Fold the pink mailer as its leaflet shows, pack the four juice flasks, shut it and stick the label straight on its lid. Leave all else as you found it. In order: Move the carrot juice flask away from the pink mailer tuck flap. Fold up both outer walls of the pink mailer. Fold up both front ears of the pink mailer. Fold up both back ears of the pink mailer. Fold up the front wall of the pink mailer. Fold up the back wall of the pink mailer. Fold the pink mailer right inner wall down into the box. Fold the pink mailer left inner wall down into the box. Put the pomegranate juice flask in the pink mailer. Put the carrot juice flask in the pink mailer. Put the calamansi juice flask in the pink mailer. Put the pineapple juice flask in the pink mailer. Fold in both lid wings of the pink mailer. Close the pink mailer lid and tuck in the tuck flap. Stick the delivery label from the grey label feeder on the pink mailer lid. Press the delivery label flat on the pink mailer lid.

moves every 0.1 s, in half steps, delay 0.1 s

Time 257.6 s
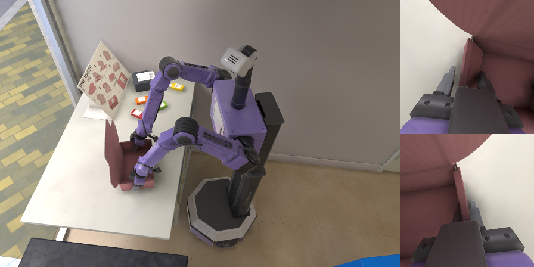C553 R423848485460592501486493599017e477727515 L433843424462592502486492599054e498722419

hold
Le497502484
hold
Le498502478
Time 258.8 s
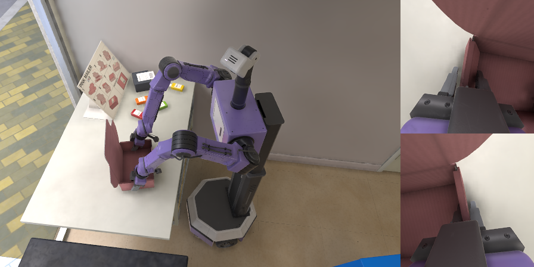C553 R423848485460592501486493599017e477727515 L433843424460592499485495599043e497724406

L495508491483496498500e496504529
L495506488486498496500e497504515
L496504485487498497495e499502508
L496502483490498498500e501500507
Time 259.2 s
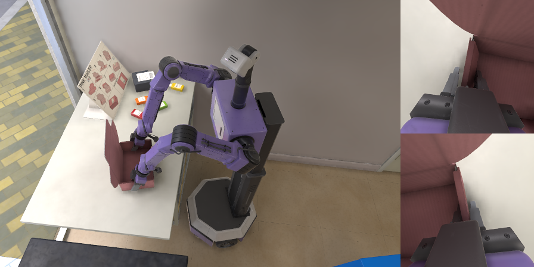C553 R423848485460592501486493599017e477727515 L432844423459591489483504599037e496724411

R492528499 L496502480492498499495e501498504
Le501498504
L494502484494498499496
hold
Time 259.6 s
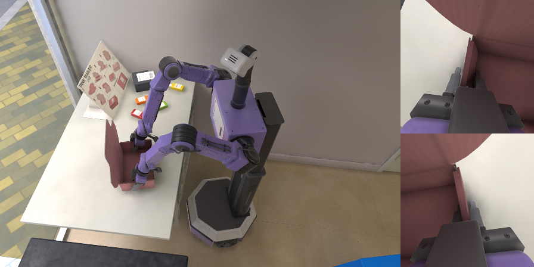C553 R423848485460592501486493599017e477727515 L433844422460591486483507598031e496724412

L493502488496500498491
L493504488
L493508488496500498490
L492516491
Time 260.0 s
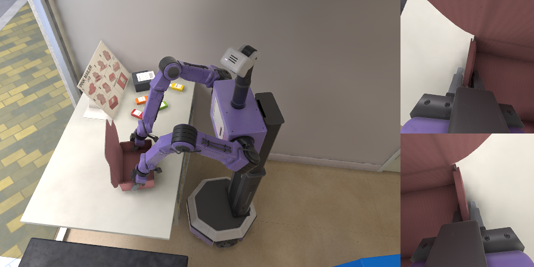C553 R423848484460592501486493599017e477727515 L433843422460591486483508598023e496724412

L493524495
L493534495
L493542495
L493542495
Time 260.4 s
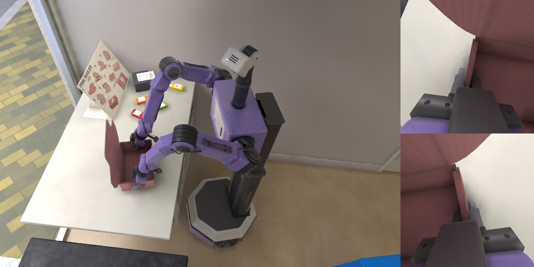C553 R423848484460592501487493599017e476727515 L433844421460590486483508598017e496724412

L493534495
L495528497
hold
hold
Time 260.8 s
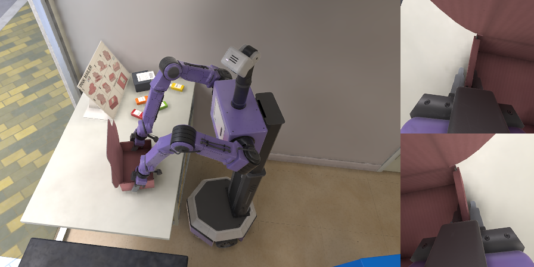C553 R423848484460592501487493599017e477727515 L433846421460591485483508598017e495726413

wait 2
R490524500 L493522498
R490520500 L493518498
R492512499 L494512499
R492500499504494507519 L496502498497498500519
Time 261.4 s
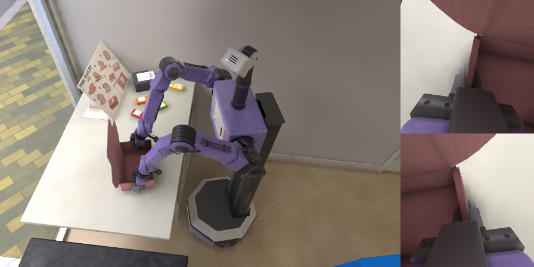C553 R423848484460592501486493599017e477727515 L433847421460591486483508598017e495726413

R496486498e513484487 L500488500
R500468497502498509500e519470492 L505470503
R515442496e528450500 L519446510
R530420496e539434512 L533426512
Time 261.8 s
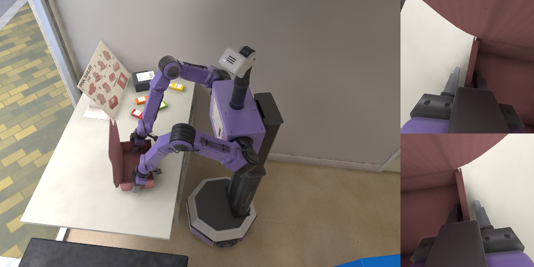C553 R423846485459591502484491598036e478725515 L433845421460590485482509598036e497724414

R541410502498502501500e541428528 L539414512501504502500
R540410514499506498500e540432548 L538412508503510503500
R529422541497514490500 L527418495508526506500e559436449
R520438572494524484504 L517428480512542511500e561446426
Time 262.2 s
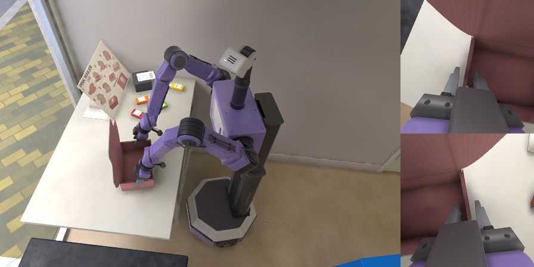C553 R429830485457590502486491599036e485712519 L439830423459590486484508598036e505712411

R512464602491532476500 L508436465517554517500e562460399
R510484619491536474524 L504442458519562520508e562476389
R509500630491538471500 L496450451521566519500e552486413
R510506634491540471500 L489456446521568519512e537494441
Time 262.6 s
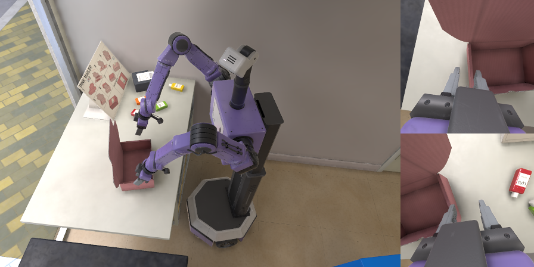C553 R432822501469595504502496600064e488708540 L441817418449586508514499599037e516703396

R508508636490540472500 L483458442519568520500e520506452
R509512633490540472500 L480458441521568522500e507520442
R510524624491538474500 L479460440521566522500
R508536610492534475500 L477466441522566521500
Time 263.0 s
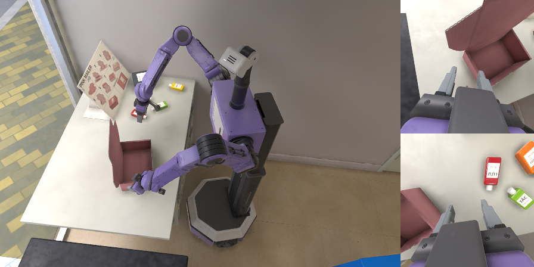C553 R434823524486599503525500597064e491712561 L438809408449576540554492584049e521704385

R505542579495526481500 L468472449522566521500e460566455
R504542549497518487500 L454478463522568521500e433580482
R501536523 L438482479522568521500e410598507
R499530511 L431484489521564519500e403618518
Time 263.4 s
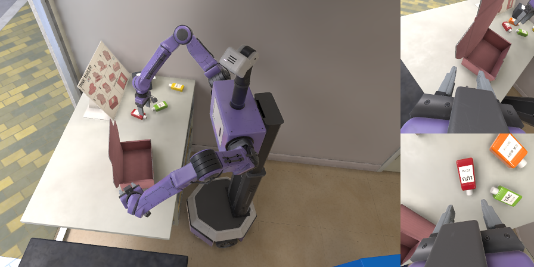C553 R435830540499600500543500590064e491720570 L431803398466562571587493549049e510719377

R500522503 L438486497518554519500e416620520
R500514500500500500500 L453490500514542514500e437610521
R502508499 L474492503510524510500e462572516
hold
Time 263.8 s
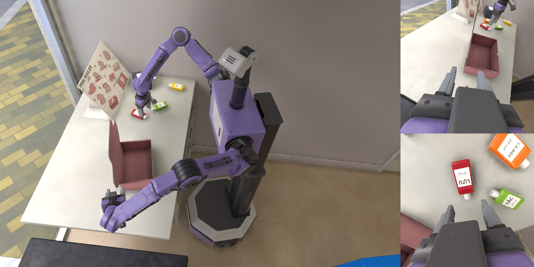C553 R435834541500600500543500590064e489721570 L421801396484552584598498520049e499735380

hold
L500498503501500502500
hold
L498500501500500500500
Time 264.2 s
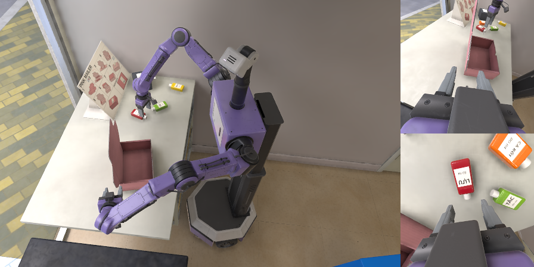C553 R435834541500600500543500590064e489721570 L420801397487550586599500515049e497739381

R500500500
L500500500
hold
R503498500
R506496501 L503500500
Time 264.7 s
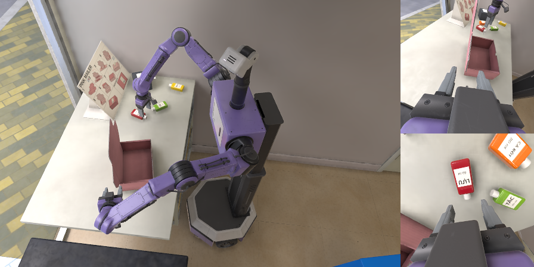C553 R435834541500600500543500590064e489721570 L420801397487550586599500515049e497739381

R507496502 L506498501
R507496502
hold
hold
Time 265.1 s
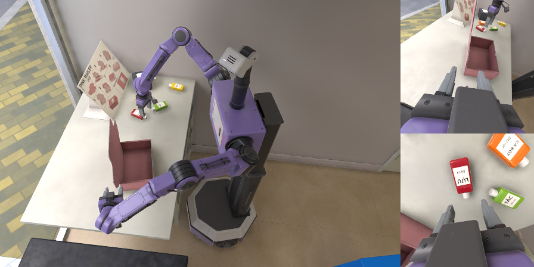C553 R437833542500600500543500590064e490720570 L421800397487550586599500515049e498738381

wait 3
R500502500
R500506500500500500471
R500520500
R500538500
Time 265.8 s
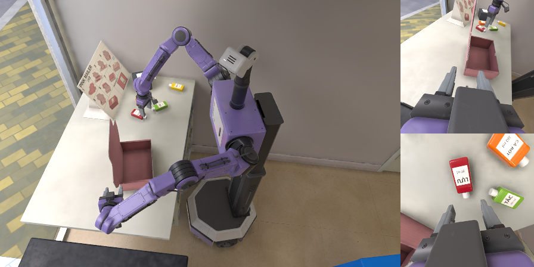C553 R436834542500600500543500590047e490721570 L421800397487550586599500515049e498738381

R501554502e476532496
R500562500
R498558501
R497548503
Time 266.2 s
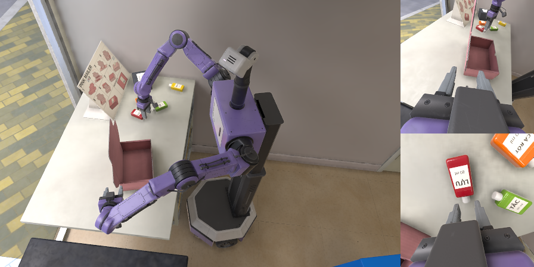C553 R436842542500600500543499590035e486725569 L421800397487550586599500515049e498738381

R497532503 L502500499
R497522503
hold
hold
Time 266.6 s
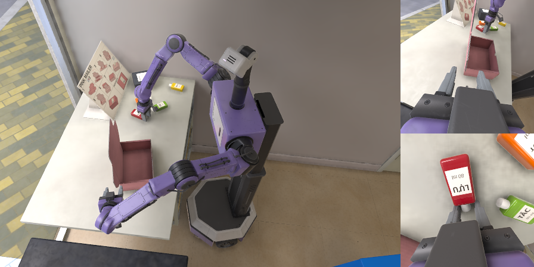C553 R436849542500600500543500590035e482730568 L421800397487550586599500515049e498738381

hold
R500500500500500500480
hold
hold
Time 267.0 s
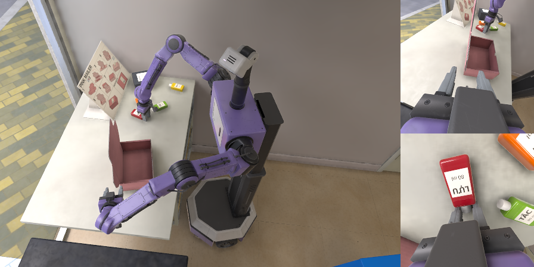C553 R436850542500600500543500590020e482730567 L421800397487550586599500515049e498738381

hold
R500498500
R500492500500500500492
R500480500
R500456500
R500432500e531466519
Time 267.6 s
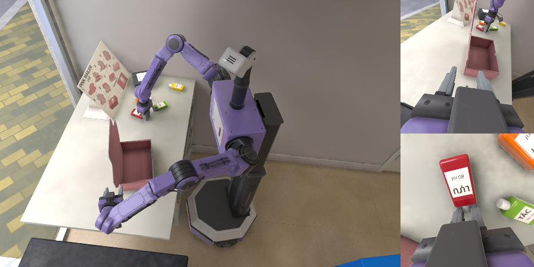C553 R436848542500600500543500590020e483729568 L421800397487550586599500515049e498738381

R500410500
R500402500
R500416500
R500436500
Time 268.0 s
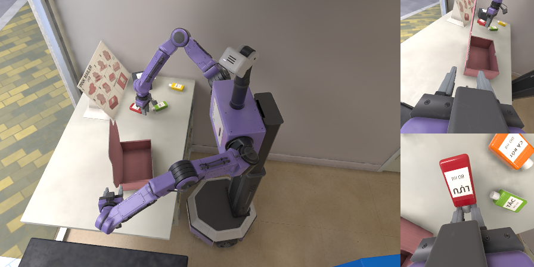C553 R435832542500600500543500590020e491720571 L421800397487550586599500515049e498738381

R500462500
R500480500
R500492500
hold
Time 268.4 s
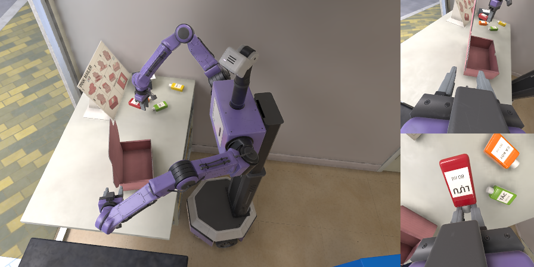C553 R436825542500600500543500590020e493717571 L421800397487550586599500515049e498738381

hold
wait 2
R502492483500496500500e500500500
R505486462500492500500
R510480427500486500500
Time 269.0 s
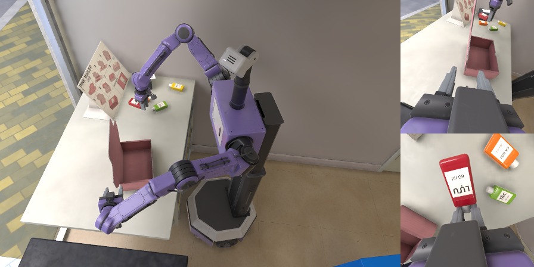C553 R436825541500600500543500590020e494717571 L421800397487550586599500515049e498738381

R511482397500480500500
R513486375500476500500e470488439
R514494366500474500500e467494432
R516498365498474501500e466500427
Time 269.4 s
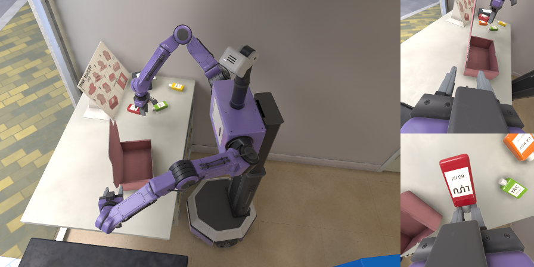C553 R437822525500600501533499595020e490714563 L421800397487550586599500515049e498738381

R516500365497474500500e466502422
R516500362497474500500e468506417
R516500362497474500500e471510415
R516498362498474501500e474514412
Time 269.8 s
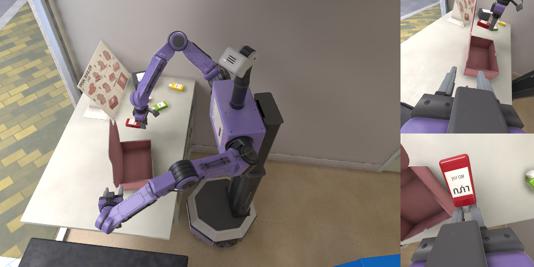C553 R440822501501600501517499599020e484715549 L421800397487550586599500515049e498738381

R514498364498474501500e477518413
R514498364498474501500e480524410
R513500365498474501500e484528409
R514500364498476501500e490532407
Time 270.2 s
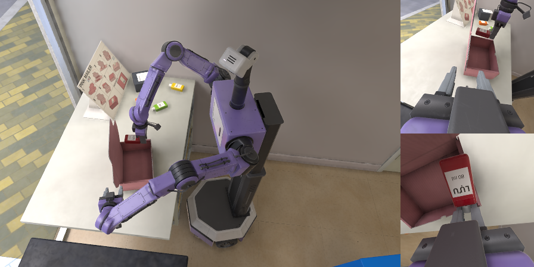C553 R442822476500600501500499600020e479718533 L421800397487550586599500515049e498738381

R514500364498478501500e495538406
R514506366498484501500e498544403
R514518372498490501500e502552402
R510546393
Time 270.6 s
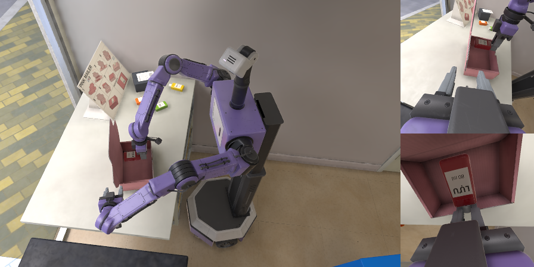C553 R445822452500600501487499599020e478724516 L421800397487550586599500515049e498738381

R507576421
R501594455
R499596480
R496584495
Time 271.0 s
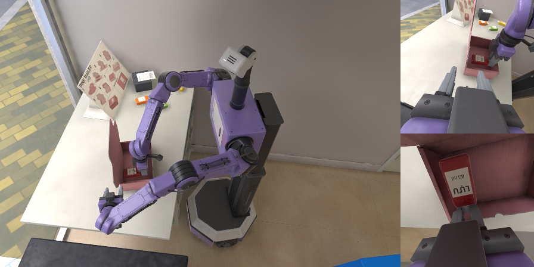C553 R447836435501600501485500599020e478739500 L421800396487550586599500515049e498738381

R497568503
R497548503e495534497
R498532501
R498516501
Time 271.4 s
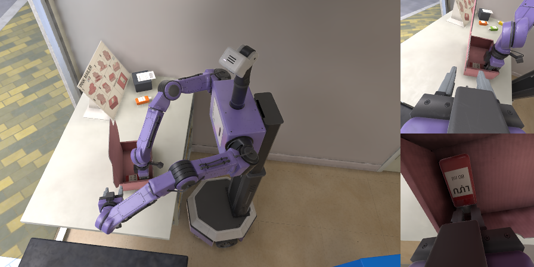C553 R446847435500600500485500599020e477746498 L421800397487550586599500515049e498738381

R498506501500500500512
hold
hold
hold
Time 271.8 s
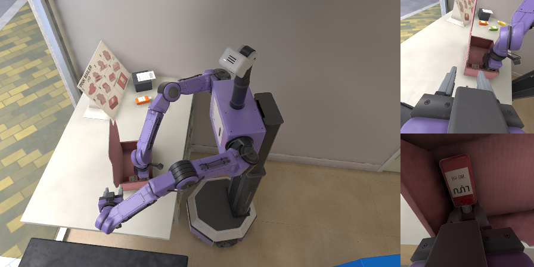C553 R446849435500600500485500599032e477747498 L421800397487550586599500515049e498738381

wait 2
R500488500
R500472500
R497442500
R497418503
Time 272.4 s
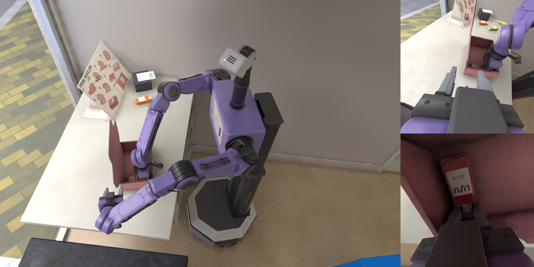C553 R446847435500600500485500599032e477746498 L421800397487550586599500515049e498738381

R495396509
R497390521e505430540
R495406554500498500500
R494430590500496500514
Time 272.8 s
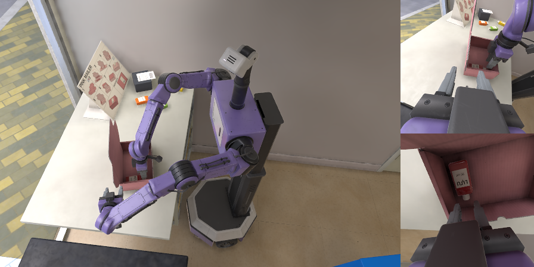C553 R445830436500600500485500599032e478734502 L421800396487550586599500515049e498738381

R491462624502494499500
R492484641500494497524e495452613
R493498651502494499500e497464619
R494502653502494499500e503472622
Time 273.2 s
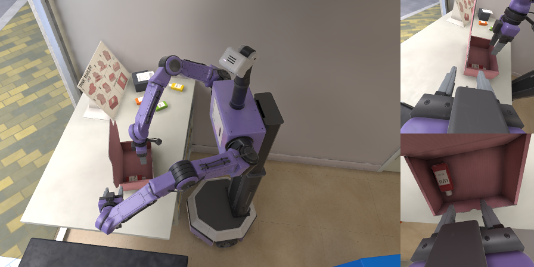C553 R444821459500600499481500598064e478721525 L421800397487550586599500515049e498738381

R494504653502494499500e510478619
R494504653502494499500e517484618
R494504653502494499500e524492617
R493504651502494499500e530498618
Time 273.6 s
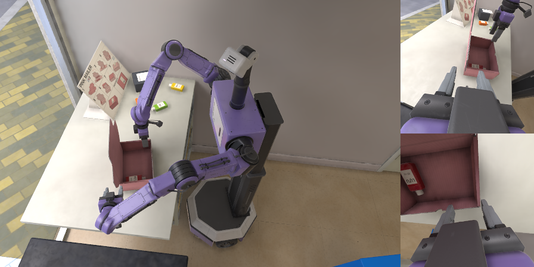C553 R443821482500600499478500598064e480718541 L421800397487550586599500515049e498738381

R494504653e537504617
R494504653502494499500e545510614
R494504653e551516611
R494504653503494500500e557524606
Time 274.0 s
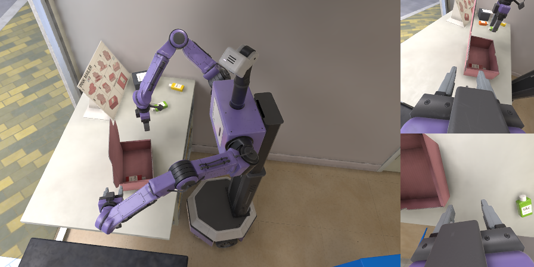C553 R442821509500600499475501597064e486718562 L421800397487550586599500515049e498738381

R494504653503494500500e560530601
R493504654502494499500e565536594
R493504654502494499500e566540586
R493504654502494499500e567544577
